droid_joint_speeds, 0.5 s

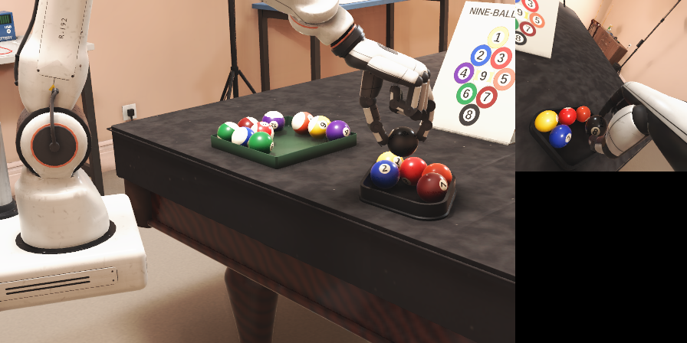R joints -1 7 112 -39 27 39, 680 -16 129, 10 -1 -100, 94 -32 9, 30, tips 22 32 176, 22 102 178, 9 64 89, -15 61 80, -31 59 72. Torso joints 405. Camera 96 -1301 534, 22 92 -32, 97 -25 -5

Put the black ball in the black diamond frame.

[0.11, 0.23, -0.14, -0.57, 0.30, 0.77, 0.89, 0.000, 0.000, 0.000, 0.000, 0.000, 0.000, 0.000, 0.000, 0.000, 0.000, 0.000, 0.000, 0.000, 0.000, 0.000, 0.000]
